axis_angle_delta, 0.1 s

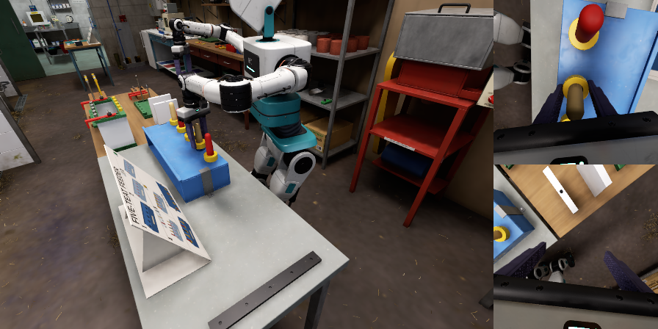R 400 -440 275, 0 0 -100, -50 -87 0, 128. L 424 111 136, 0 0 -100, 85 53 0, 53. Base. Camera 483 1038 643, -22 -79 -57, -95 30 -4

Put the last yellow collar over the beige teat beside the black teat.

right position: 0.0 0.0 0.0
left gripper: 6.5
